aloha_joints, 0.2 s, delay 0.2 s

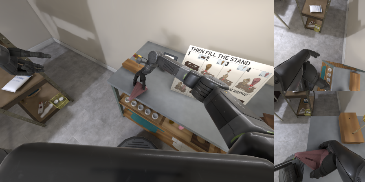R joints 63 11 -73 57 86 -75 11, 471 12 46, -64 6 -77, 63 60 -48, 88, tips 16 -5 124, 24 99 126, 6 98 125, -10 41 66, -21 39 59. L joints 87 97 -68 123 89 -84 134, 370 413 320, 49 -56 -66, -3 -77 64, 96, tips 15 12 123, 23 -104 125, 7 -106 126, -10 -41 66, -21 -39 60. Torso joints 387. Base. Head 3 57. Camera 61 7 616, 54 3 -84, 6 -100 0
[1.518, 1.692, -1.192, 2.140, 1.553, -1.466, 2.333, 1.00, 0.015, 0.012, 0.123, 0.023, -0.104, 0.125, 0.007, -0.106, 0.126, -0.010, -0.041, 0.066, -0.021, -0.039, 0.060, 1.103, 0.195, -1.269, 0.992, 1.495, -1.301, 0.191, 0.92, 0.016, -0.005, 0.124, 0.024, 0.099, 0.126, 0.006, 0.098, 0.125, -0.010, 0.041, 0.066, -0.021, 0.039, 0.059, 0.387, 0.000, 0.000, 0.000, 0.057, 0.994]

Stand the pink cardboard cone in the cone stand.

[1.518, 1.692, -1.192, 2.140, 1.553, -1.466, 2.333, 1.00, 0.015, 0.012, 0.123, 0.024, -0.106, 0.124, 0.007, -0.107, 0.126, -0.010, -0.041, 0.066, -0.021, -0.039, 0.060, 1.104, 0.194, -1.269, 0.991, 1.495, -1.301, 0.191, 0.86, 0.015, -0.004, 0.125, 0.024, 0.093, 0.126, 0.006, 0.091, 0.125, -0.010, 0.041, 0.065, -0.021, 0.039, 0.059, 0.387, 0.000, 0.000, 0.000, 0.055, 0.994]
